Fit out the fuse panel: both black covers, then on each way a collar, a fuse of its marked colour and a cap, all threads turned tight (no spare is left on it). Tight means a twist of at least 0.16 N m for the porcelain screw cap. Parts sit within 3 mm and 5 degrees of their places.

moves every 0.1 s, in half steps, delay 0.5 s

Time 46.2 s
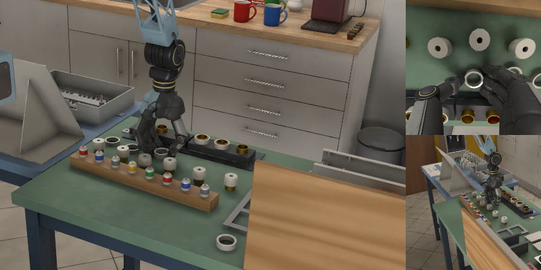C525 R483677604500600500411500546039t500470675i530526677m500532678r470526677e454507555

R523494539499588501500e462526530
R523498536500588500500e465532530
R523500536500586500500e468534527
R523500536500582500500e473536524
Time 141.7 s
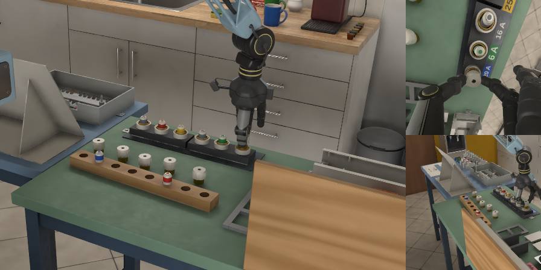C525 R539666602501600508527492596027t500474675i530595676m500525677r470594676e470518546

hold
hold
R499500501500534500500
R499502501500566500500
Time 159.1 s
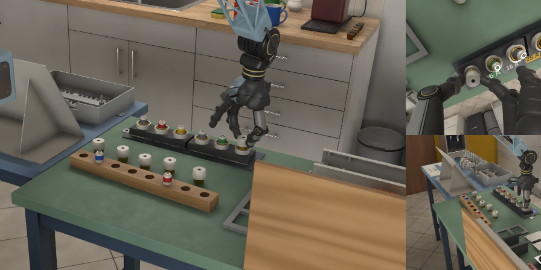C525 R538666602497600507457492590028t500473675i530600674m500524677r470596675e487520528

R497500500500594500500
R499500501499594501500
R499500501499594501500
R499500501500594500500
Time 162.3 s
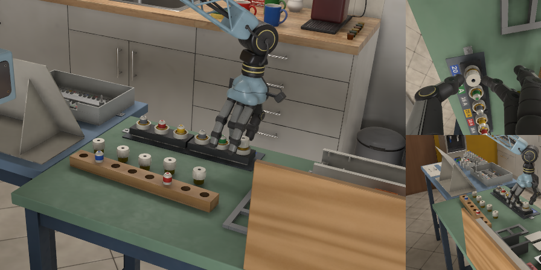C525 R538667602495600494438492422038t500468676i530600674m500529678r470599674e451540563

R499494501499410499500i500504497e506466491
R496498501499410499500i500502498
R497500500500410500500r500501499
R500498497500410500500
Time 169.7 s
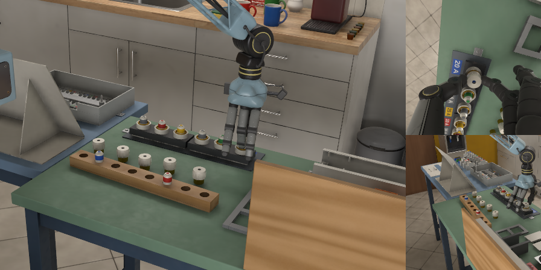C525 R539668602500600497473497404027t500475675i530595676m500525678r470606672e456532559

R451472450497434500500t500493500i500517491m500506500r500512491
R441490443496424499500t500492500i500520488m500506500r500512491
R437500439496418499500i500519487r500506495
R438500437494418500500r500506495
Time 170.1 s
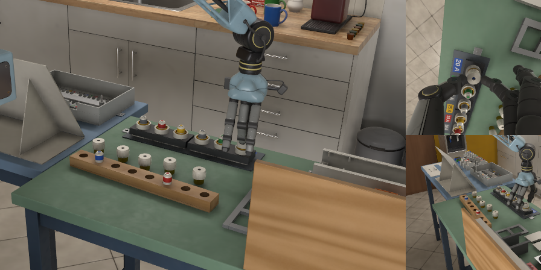C525 R538662601500600497479497402029t500474675i530595676m500526678r470605672e454525559

R440500436494418500500i500509493r500504497
R440502439496420499500i500505495r500513489
R441510440497422500500r500512490
R444522446497428500500i500502498r500508493
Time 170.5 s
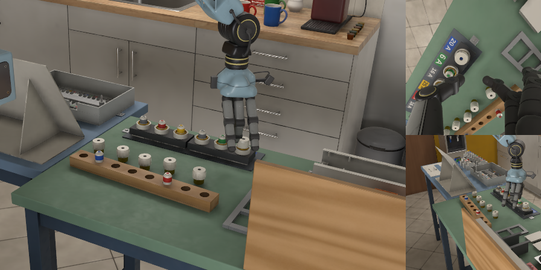C525 R524659588503600496538495408043t500466676i530617663m500533678r470613667e451507557

R461530460497448500500
R476530476499470501500r500501499
R489522489499486501500
R497512494500494500500
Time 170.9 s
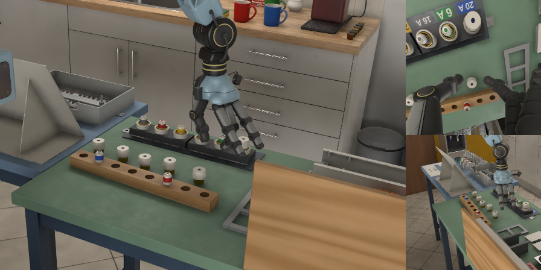C525 R512660575507600497583493444044t500465676i530623658m500533678r470623659e452493550

R500504497500498500500
hold
hold
hold
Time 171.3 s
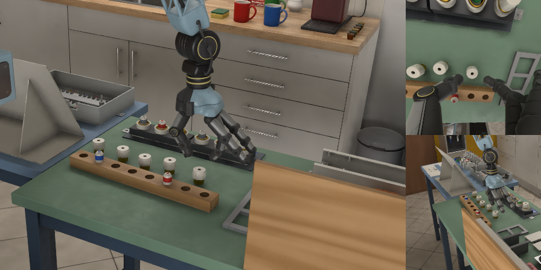C525 R507665571507600497593492463044t500465676i530625657m500533678r470624657e456493547

hold
R499512499
R500524497
R500530497
R501528499
R499524499
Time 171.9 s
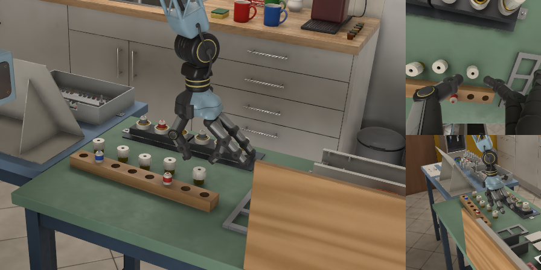C525 R507666571507600497593492464044t500465676i530625657m500533678r470624657e456493547

R499522499
R499520501
R500518500t500501501m500498500
R500512500t500504501m500494500
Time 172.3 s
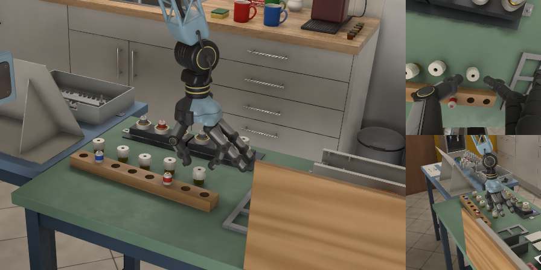C525 R507671570507600497593492464044t500465676i530625657m500533678r470624657e458497548

Rt500508500m500491500
Rt500511500m500489500
Rt500506500m500494500
Rt500501499m500498499
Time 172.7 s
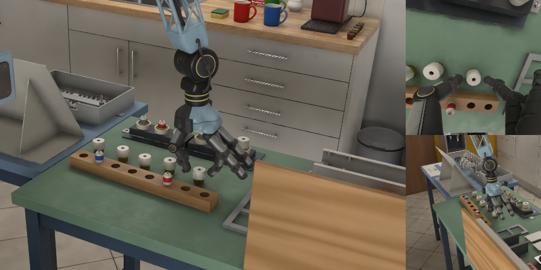C525 R507676570507600497593492464044t500465676i530625657m500533678r470624657e459501549

Rt500504498i500498502m500492497r500498502
R500496500t500509497i500493506m500485495r500494505
R500482500t500512496i500493506m500481493r500493506
R500464503500498500500i500492506m500483494r500492506
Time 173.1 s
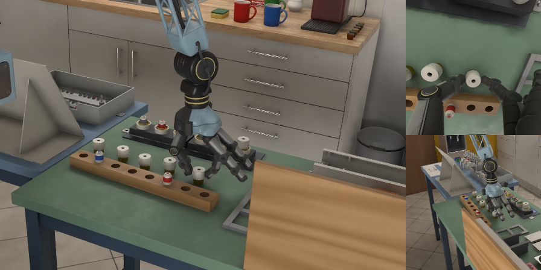C525 R507676570507600497593492464029t500473677i530625657m500525679r470624657e459502549

R503438508500488500500t500512496i500492506m500482494r500492506
R509420520500472500500i500492506r500492506
R518424539500448500500i500492505r500492505
R525442555499428501500i500492505r500492505
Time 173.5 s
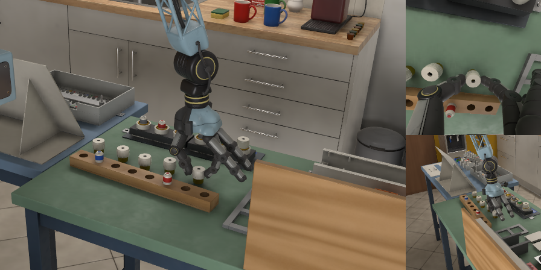C525 R507675570507600497593492464028t500473676i530620661m500524678r470620661e459500549

R531466563497418500500i500492505r500492505
R532482565500416500500i500492505r500492505
R529494565500414500500i500492504r500493504
R531498563500414500500
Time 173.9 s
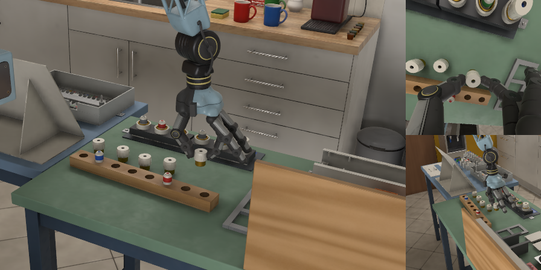C525 R509660575508600499598492484027t500473676i530610668m500523678r470610668e457490545

R529502565501416501500
R529500565501416501500i500496502r500498501
R528500560503420500500
R525502555503428500500
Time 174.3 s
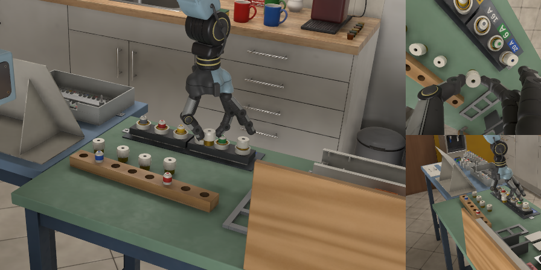C525 R516656590507600503586492551027t500473676i530599674m500523678r470600674e464491540

R518508542501448499500
R513512527500466500500
R504512515500482500500
R503508506503492500500
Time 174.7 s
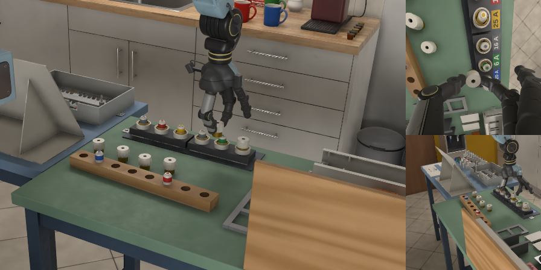C525 R521656602504600506548493587027t500473676i530596676m500523678r470598675e474500535

hold
hold
R500500500500500500500
hold
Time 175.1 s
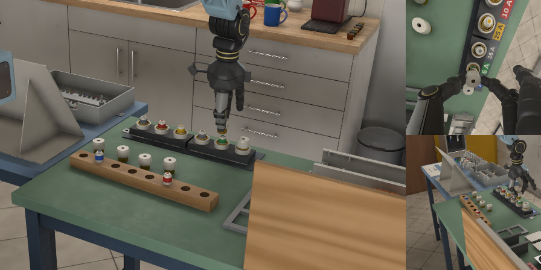C525 R525658608501600507521493597027t500473676i530594677m500523678r470598675e478507534

hold
hold
R500502500
R500506500499500501500
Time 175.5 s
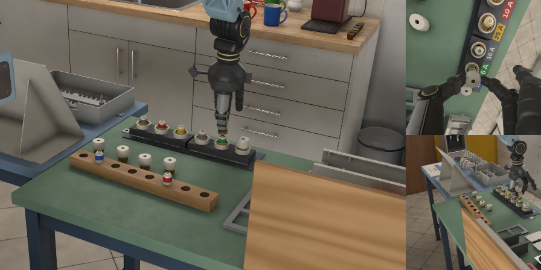C525 R525658609501600508520492598027t500473676i530594677m500523678r470598675e479508534

R501510501
R501510501
R501510501
R501508501
R501510501
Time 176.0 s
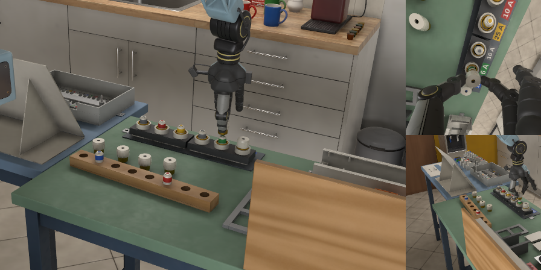C525 R525659609501600508520492598027t500473676i530594677m500523678r470598675e479509534

R500510500
R499512499
R499510499
R500510500
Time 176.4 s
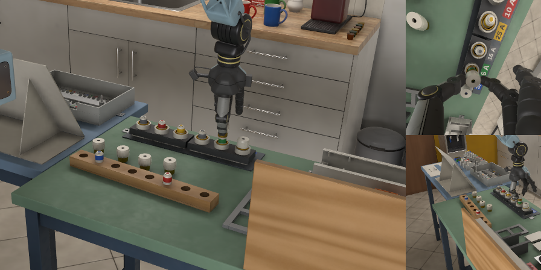C525 R525661609501600507520493598027t500473676i530594677m500523678r470598675e480511534

R500510500
R500510500
R500508500
R500508500
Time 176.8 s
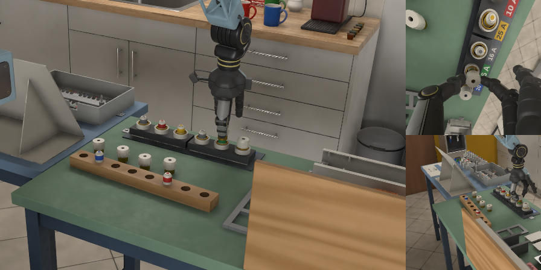C525 R525663609501600507520493598027t500473676i530594677m500523678r470598675e480513535

R500510500
R500510500
R500500500
hold
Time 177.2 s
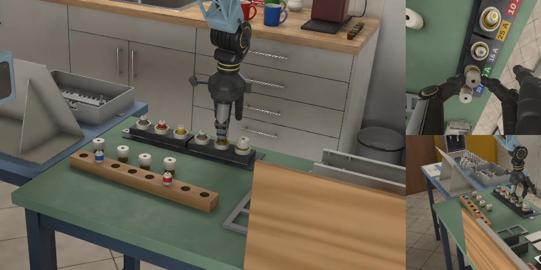C525 R525666609501600507520493598027t500473676i530594677m500523678r470598675e480514535

hold
hold
hold
hold
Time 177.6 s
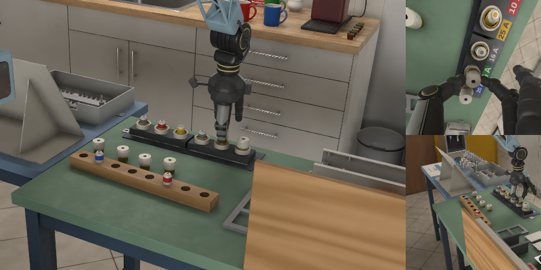C525 R525666609501600507520493598027t500473675i530594677m500523678r470598675e480515535

R500500500500534500500
R500500500500568500500
R499500501500582500500
R499500501500576500500
R500496503500548500500
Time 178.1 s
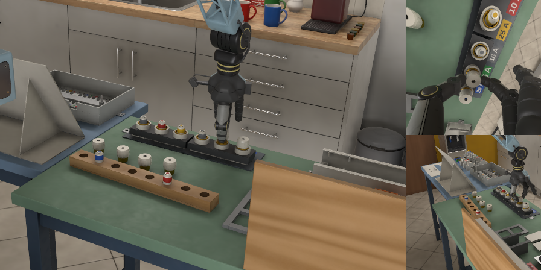C525 R525666609501600507520493598027t500473675i530594677m500524678r470598675e480515535

R500492503
R501492501500502500500
hold
hold
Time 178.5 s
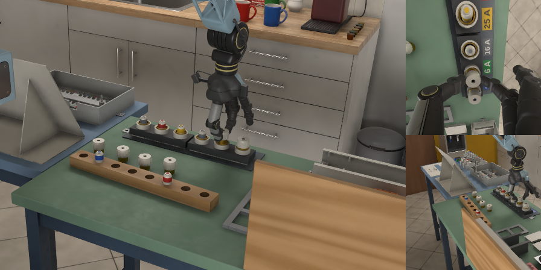C525 R525666609504600506566493575027t500473675i530594677m500523678r470598675e473513542

R499494501500526500500
R499496501500554500500
R499496501500578500500
R499496501500592500500
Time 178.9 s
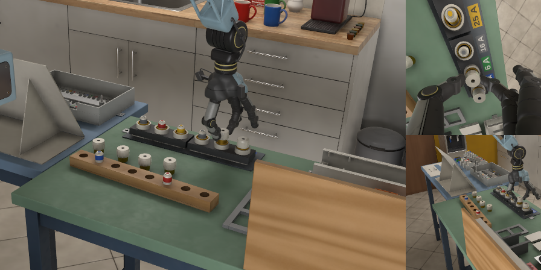C525 R525666609504600506572493569027t500472676i530594677m500523678r470598675e472512543

R500496503500600500500
R501496504499600499500
R501496504499598499500
R501496504501598499500
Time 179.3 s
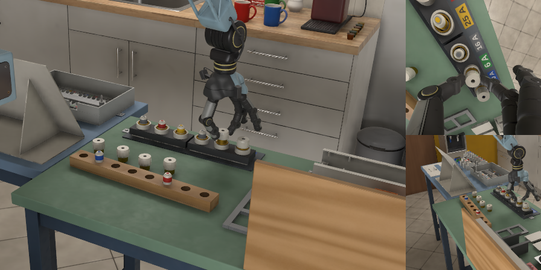C525 R525666609506600504591493542027t500472676i530594677m500523678r470598675e467512547

R504496504501598499500
R504494504501596499500
R506494503500596500500
R506496503500596500500
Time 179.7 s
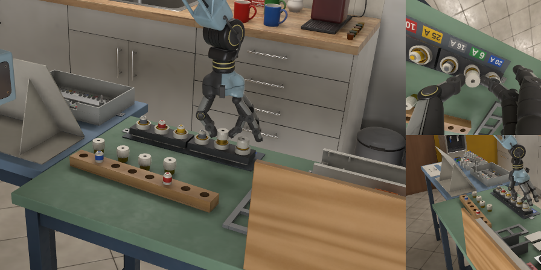C525 R525666609506600498596493471027t500472676i530594677m500523678r470598675e458516555

R506496503501596499500
R507494501500596497500
R507496501500594500500t500510497m500487495
R507496501500582500500t500503499m500496499
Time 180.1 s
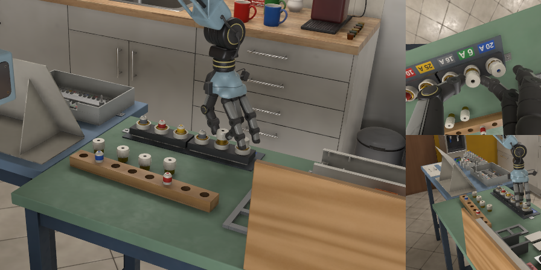C525 R524666608504600495554493416027t500472676i530594677m500523678r470598675e451520560

R507496498500566500500t500499500m500499500
R506496497500540500500m500499500
Rt500498500m500499499
Rt500498500
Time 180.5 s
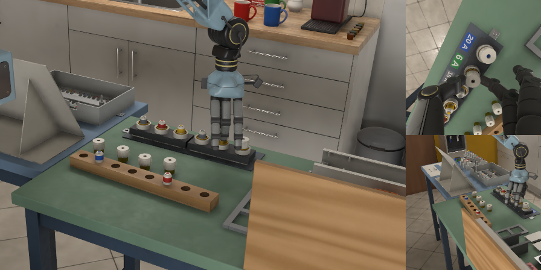C525 R524666609500600493488493401027t500473676i530594677m500524678r470598675e448526563

Rt500496500m500502499
Rt500495500i500510495m500506499r500509495
Rt500497500i500517491m500506499r500516491
Rt500499500i500523486m500503500r500520487
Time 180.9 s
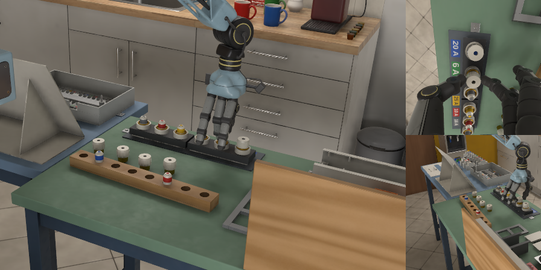C525 R525666609498600493457493410032t500471676i530594677m500526679r470598675e447528564

R497498500500484500500i500519487r500516488
R494496503499458501500r500509493
R493492504499432501500i500507494r500507494
R494492503499412501500i500504496
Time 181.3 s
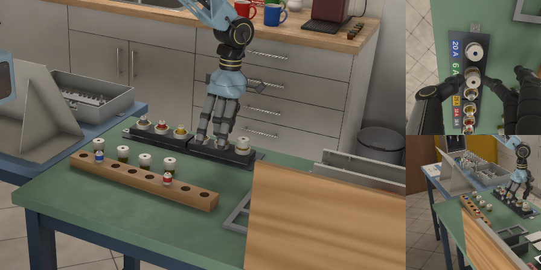C525 R525666609498600493458493410040t500467676i530603673m500530678r470606671e448528564

R499490499500404500500r500502498
R499492499500402500500i500503497r500503497
R499496499500402500500i500503497
R496500499500402500500
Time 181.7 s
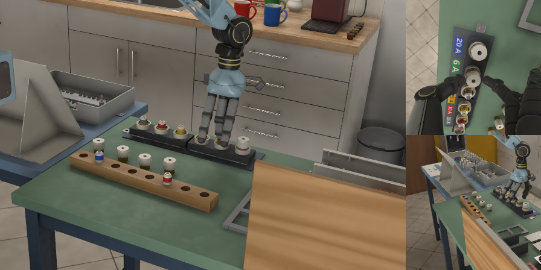C525 R524665609500600492492492401041t500467676i530622660m500531678r470623659e448526563

R499500499500402500500
R499500499500402500500i500503497
R500498497500404500500
R500500497500404500500i500503497
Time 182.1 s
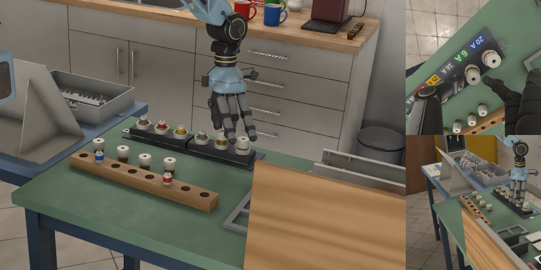C525 R524664609504600493553492415041t500467676i530621661m500531678r470622659e450520561

R501500496500402500500i500503497
R500500497500402500500i500506495e550482457
R500500497500402500500
R501500499500402500500i500508493
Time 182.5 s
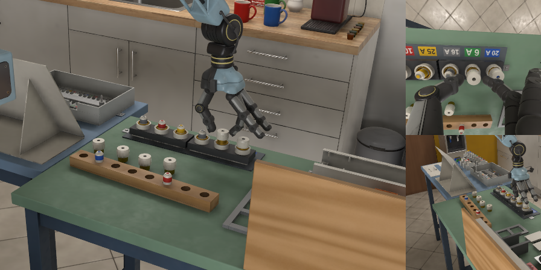C525 R524664609507600497595492471041t500467676i530619662m500531678r470622659e456514556

R501498499500404500500i500503497
R501500499500404500500
R503500497500402503500
R503500497500404503500
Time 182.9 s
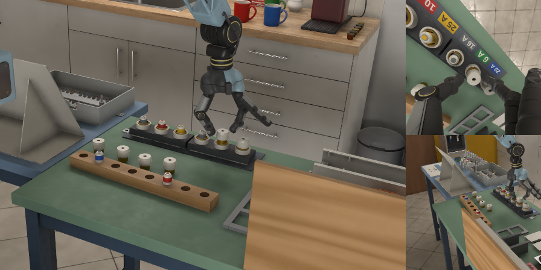C525 R524664609508600503591492541041t500467676i530622660m500531678r470622659e465510548

R504500499500406500500
R501500501500406500500
R500500500499406501500
R503500500499406501500
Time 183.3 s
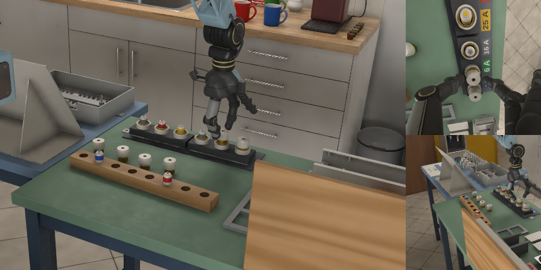C525 R524664609504600507541492591041t500467676i530624657m500531678r470622659e475511539

R503500500501408501500
R501502501501410501500
R501500501500410500500
R500502503500410500500
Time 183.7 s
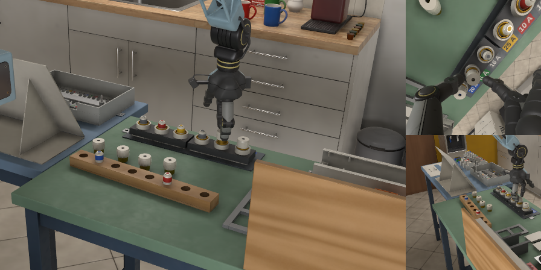C525 R524663609499600507473493596041t500467676i530624657m500531678r470622659e484515530

R500502503500410500500
R499504501500410500500
R500504503500410500500
R499506501500410500500t500502500m500498500r500503497
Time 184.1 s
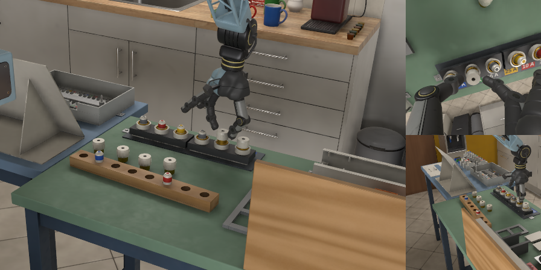C525 R525663609494600504415493552041t500467676i530624657m500531678r470622659e490522525

R500504503500416500500t500505500m500495500
R499504501500428500500t500505500m500495500e504522499
R499502501500456500500t500505500m500495500r500503497
Rt500505500m500495500
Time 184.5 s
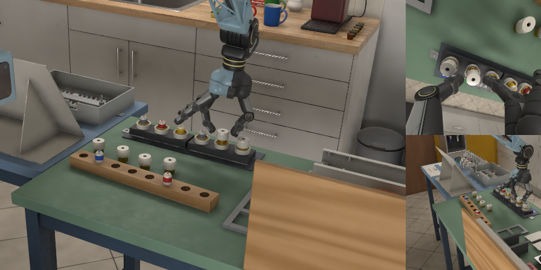C525 R525664609492600500400492496041t500467676i530624657m500531678r470622659e492528523

R500500500500498500500t500501500m500499500
Rt500504499i500498502m500493498r500502498
Rt500508497i500493506m500486495r500499501
R499500499500504500500t500512496i500493506m500481493r500495504
